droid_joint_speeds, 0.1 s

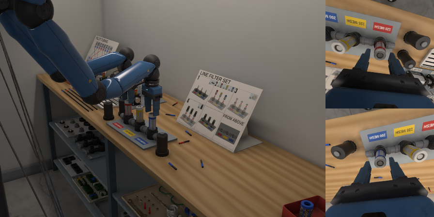R joints -12 26 81 0 -106 12, 580 -111 146, 1 0 -100, 0 100 0, 53. L joints -12 27 79 0 -106 12, 582 109 142, 0 0 -100, 0 100 0, 53. Torso joints 818. Base. Camera -237 -1327 711, 55 76 -35, 81 -58 0

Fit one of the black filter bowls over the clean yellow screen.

[0.04, -0.63, 1.11, -0.08, -0.10, -0.07, 0.44, 0.09, 0.03, 0.22, 0.00, -0.25, -0.09, 0.24, 0.000, 0.000, 0.000, 0.00]
